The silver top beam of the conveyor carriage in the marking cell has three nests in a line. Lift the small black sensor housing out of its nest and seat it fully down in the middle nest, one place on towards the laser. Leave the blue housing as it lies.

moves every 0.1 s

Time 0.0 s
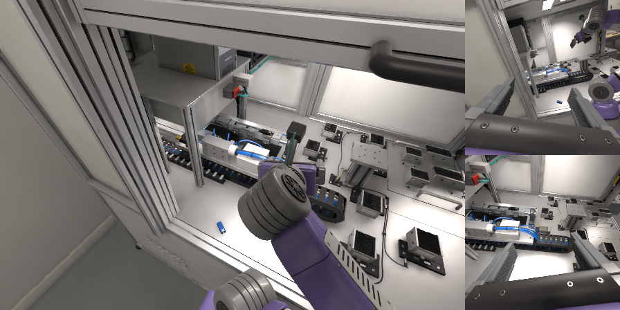C544 R536587332540550577592476468094e553590233 L416578248549507587578541453094e454569165

R500500500500500500466
R500503505499499502500
R499507514497498504500
R499512526495498506500
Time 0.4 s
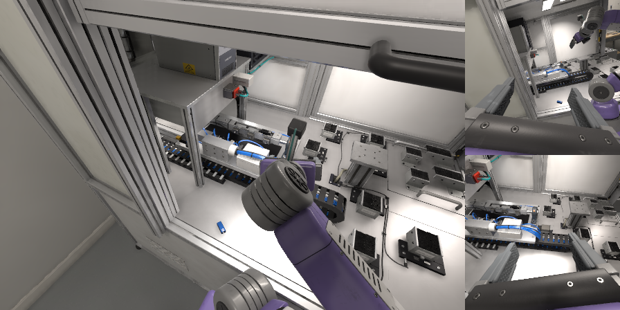C544 R536589336536553576593479470080e554589235 L416578248549507587578541453094e454569165

R499516536494498509500
R498520543493498510500
R498522548492498510500
R497523550492500509500
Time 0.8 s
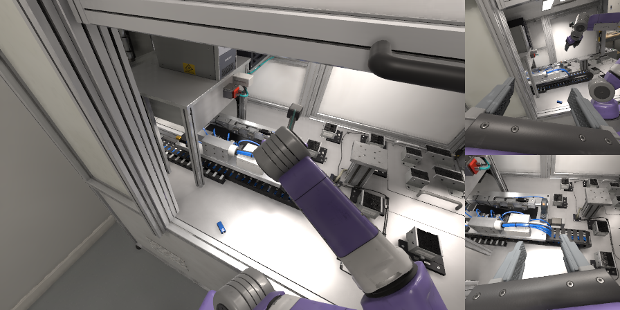C544 R536597355526566570596490474060e555582249 L416578248549507587578541453094e454569165

R497523551493502508500
R498522551494504506500
R498522551495506504500
R499522551496507503500
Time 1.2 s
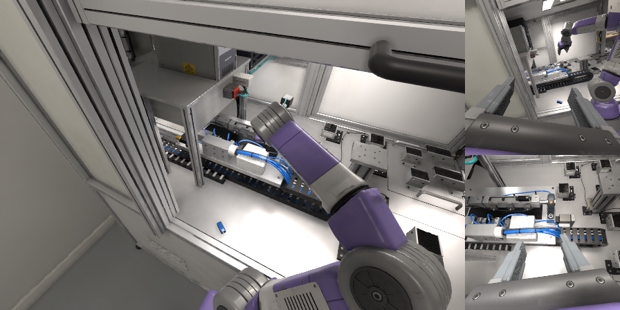C544 R535607377525575562595495468060e549573269 L416578248549507587578541453094e454569165

R499523552497508502500
R499523551498508501500
R499523551499508501500
R499524551500508501500
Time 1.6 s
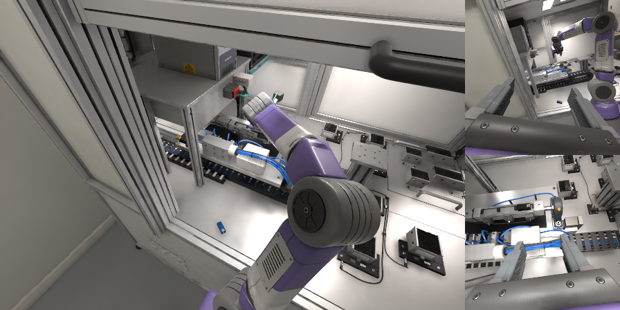C544 R535617398530577556590496457060e536567290 L416578248549507587578541453094e454569165

R500525551501507500500
R501526550502505500500
R502526550503503500500
R503524545503502501500
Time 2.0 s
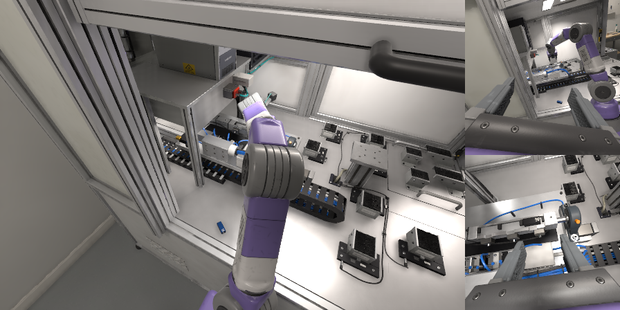C544 R535628420533576555587497451060e517569311 L416578248549507587578541453094e454569164

R503522538503500501500
R502517528502499501500
R501512520502498501500e498512517
R501506512e504507509
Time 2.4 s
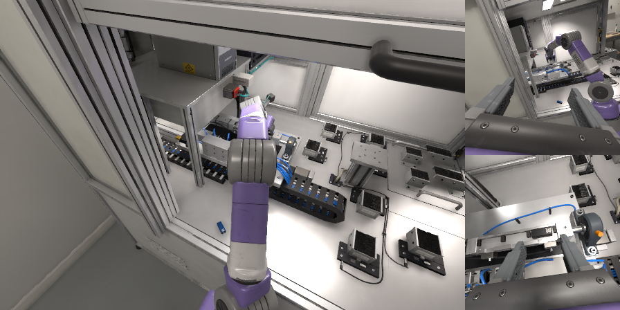C544 R536635431532575557588500452060e510576323 L416578248549507587578541453094e454569164

hold
hold
hold
R500501501
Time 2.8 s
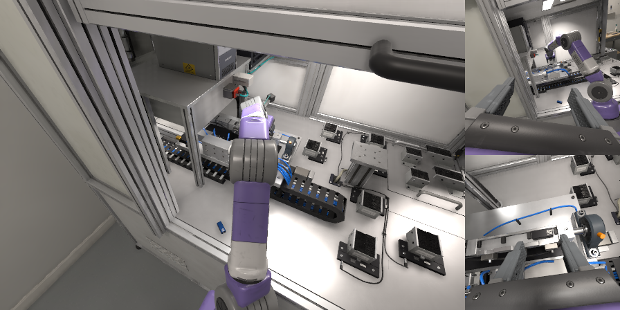C544 R536635431531575558588500452060e511577324 L416578248549507587578541453094e454569165

R503503505
R505505511
R507509515499500501500e505513516
R508511517e508515517
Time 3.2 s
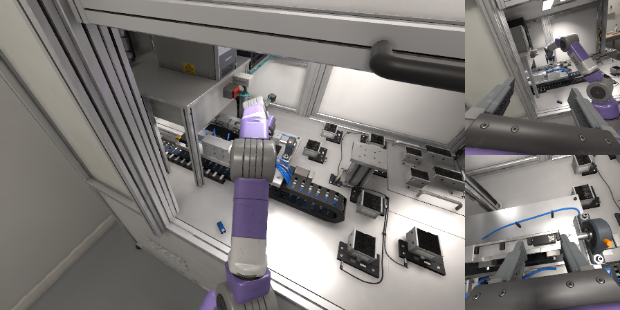C544 R538638436531576557588500452060e511580328 L416578248549507587578541453094e455569165

R508512514e508514515
R505511511500500501500e506511511
R503508507e505508508
R502506504500500500500e503505505
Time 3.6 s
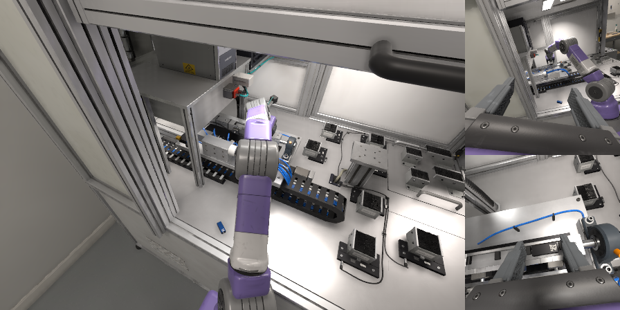C544 R540642440530577557588501452060e514585333 L416578248549507587578541453094e454569165

R502505502e503503503
R501503502e503502502
hold
R500501500
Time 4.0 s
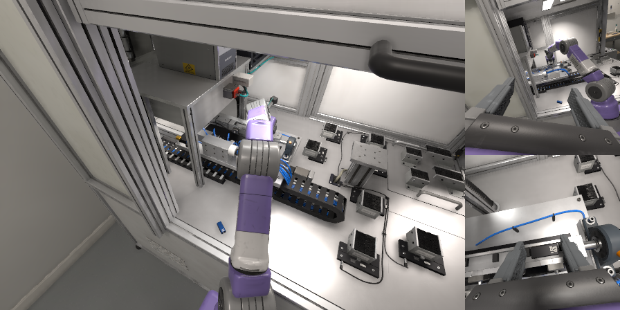C544 R541643441531576557588501452060e515586334 L416578248549507587578541453094e454569165

hold
R500500500
R500500500500500500460
R500500500500500500460
R500500500500500500460
hold
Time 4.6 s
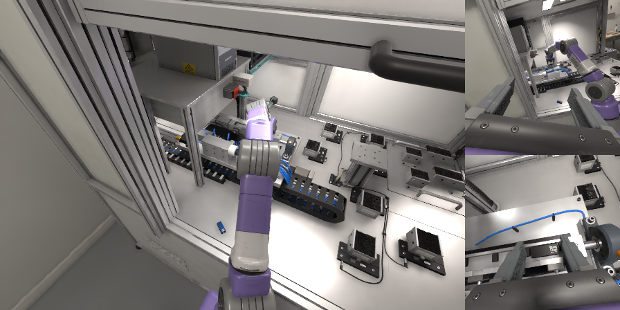C544 R541643441531576557588501452055e515586334 L416578248549507587578541453094e454569165

R500500500500500500460
R500500500500500500490
R500499500500500500490
R500495500500500500490
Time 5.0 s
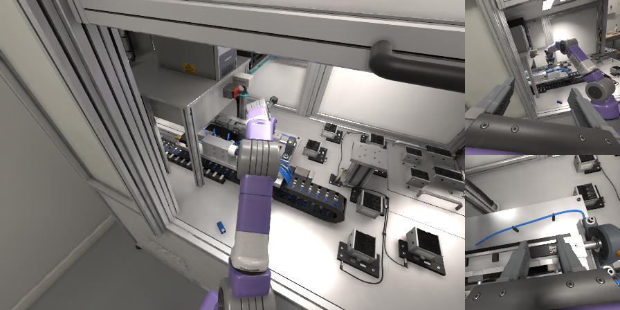C544 R541643441531576557588501452047e515586334 L416578248549507587578541453094e454569165

R499491501
R494487503e503501501
R489486505e503503503
R482490509e499508507
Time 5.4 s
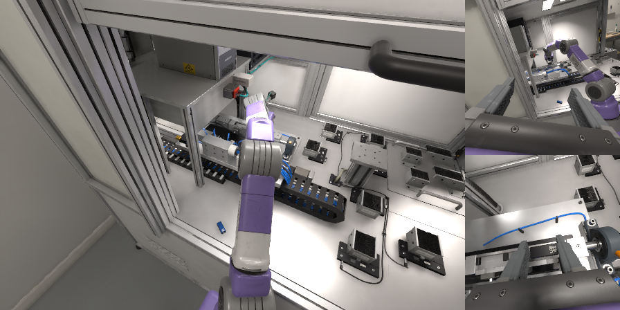C544 R538638442531576557588501452047e516586334 L416578248549507587578541453094e454569165

R476496512e496512511
R477501513e494513512
R480504511
R485506508
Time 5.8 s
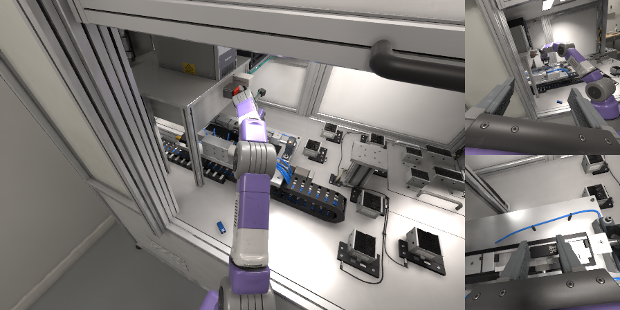C544 R529638447531577557588500452047e513591339 L416578248549507587578541453094e454569164

R490505505
R495503502
hold
hold
R500503499
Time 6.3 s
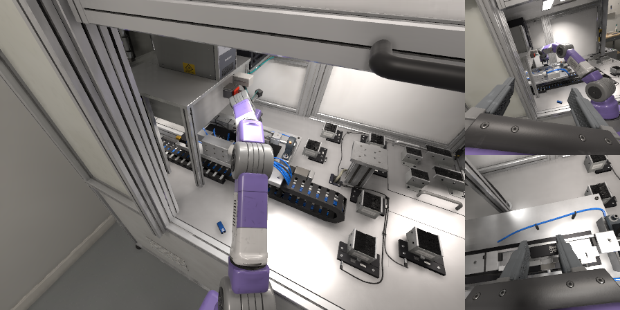C544 R526639448531576557588501452047e512593340 L416578248549507587578541453094e454569165

R500507499
R500508500
R500506500
R501505500
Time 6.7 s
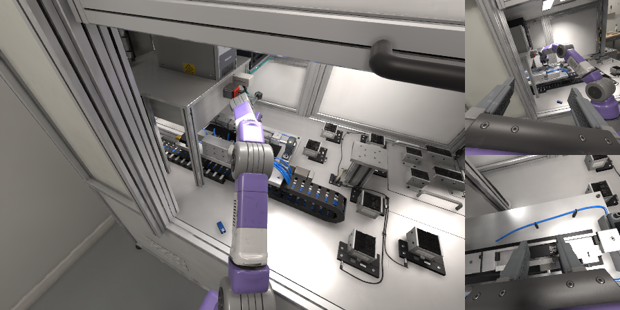C544 R526642448531576557588501452047e512593340 L416578248549507587578541453094e454569164

R500504500
R500504500
hold
R500502500
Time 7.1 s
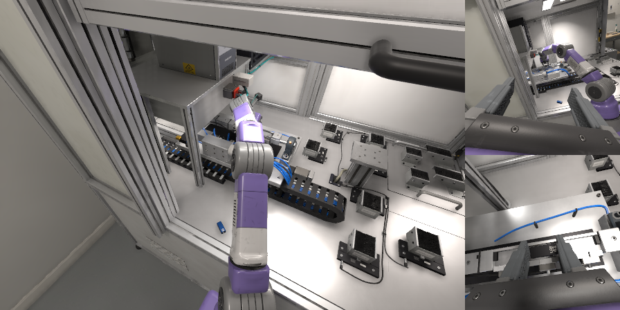C544 R526643448531576557588500452047e512593340 L416578248549507587578541453094e454569165

hold
hold
R500502500499500500519
hold
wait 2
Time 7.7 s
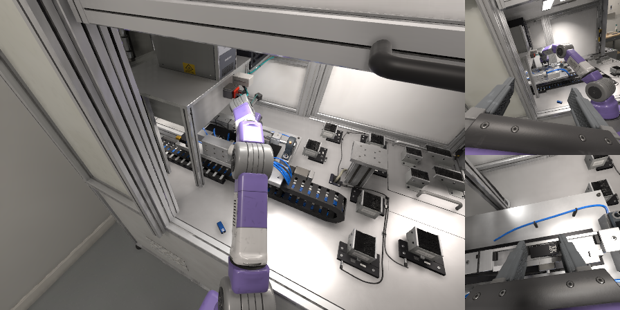C544 R526643448531577557588500452055e512593340 L416578248549507587578541453094e454569165

hold
hold
R500497499
R500492497
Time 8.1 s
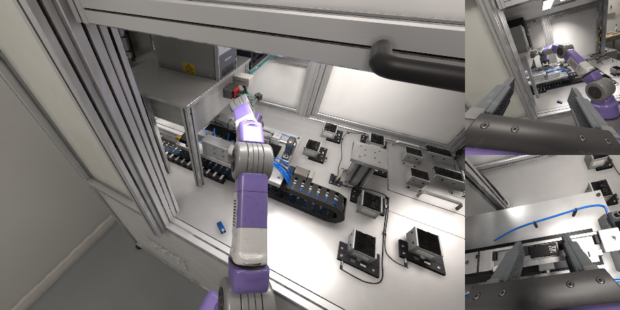C544 R526642448531577556588500452066e512593340 L416578248549507587578541453094e454569164

R499485493501500500500
R500478488
R501473480501500499500
R503470472502500499500
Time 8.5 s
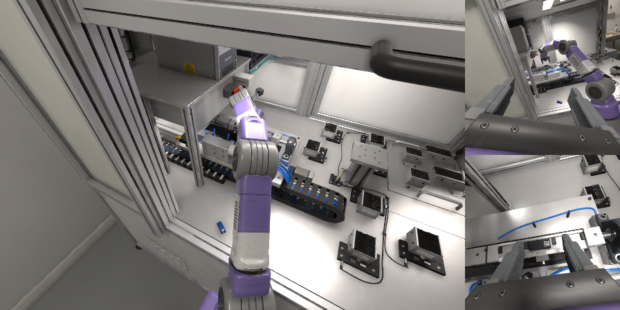C544 R526633441531575558588500452066e513586334 L416578248549507587578541453094e454569164

R504471467
R505475466501500500500
R503482472
R503487479
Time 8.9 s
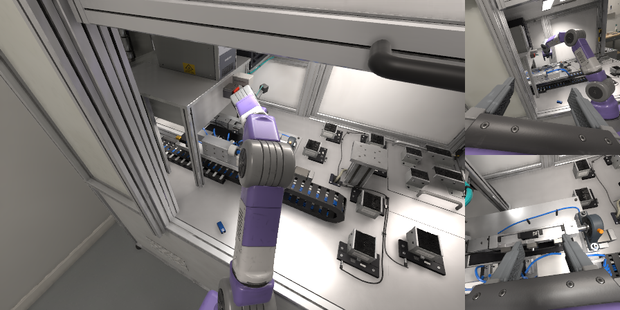C544 R528623428531574559588501452066e516575320 L416578248549507587578541453094e454569165

R502493486
hold
hold
R500500501
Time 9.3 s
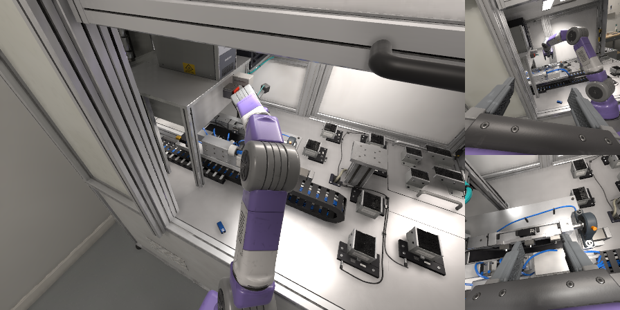C544 R529622426531574559588501452066e517573317 L416578248549507587578541453094e454569165

hold
hold
hold
hold
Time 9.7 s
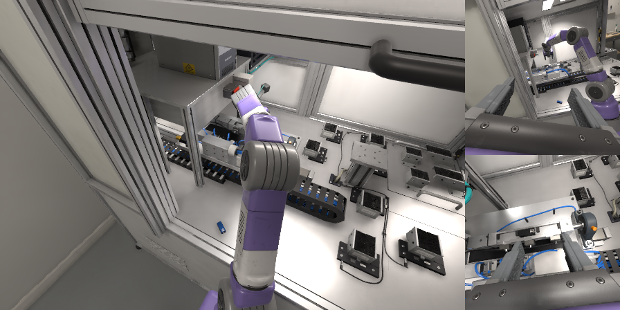C544 R529622426531575559588501452066e517573317 L416578248549507587578541453094e454569165

hold
hold
hold
hold
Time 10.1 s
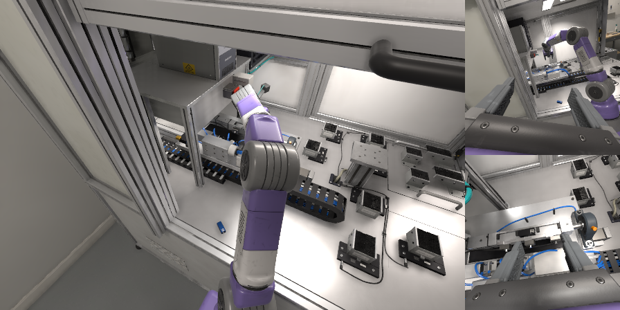C544 R529622426531575559588501452066e517573317 L416578248549507587578541453094e454569165

done
